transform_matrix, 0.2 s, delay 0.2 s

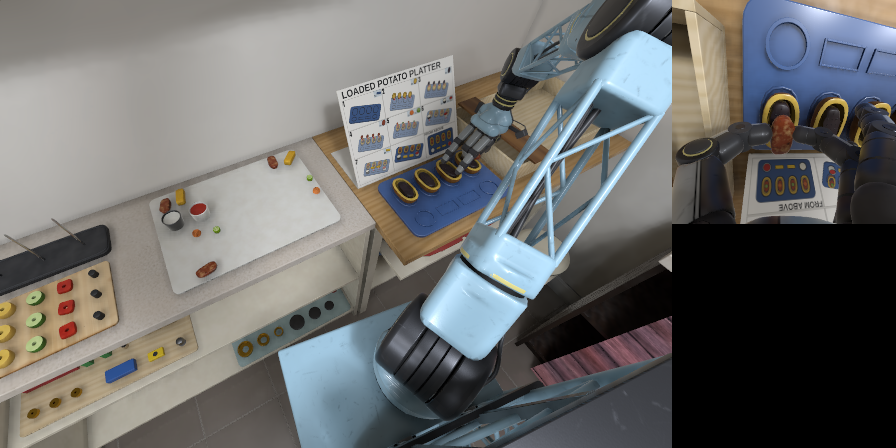R 563 -503 67, -3 15 -99, -22 96 15, 23, tips 0 -26 157, 30 100 174, 0 20 160, -30 100 174. Camera 7 178 762, 54 -20 -82, -35 -94 0
matrix: -0.975 -0.220 -0.034 0.563 -0.222 0.964 0.146 -0.503 0.001 0.149 -0.989 0.067; gripper: 0.023; thumb: 0.000 -0.026 0.157; index: 0.030 0.100 0.174; middle: 0.000 0.020 0.160; ring: -0.030 0.100 0.174

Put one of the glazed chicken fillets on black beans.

matrix: -0.968 -0.248 -0.038 0.561 -0.251 0.957 0.145 -0.502 0.001 0.150 -0.989 0.050; gripper: 0.022; middle: 0.000 0.020 0.159; ring: -0.030 0.099 0.174
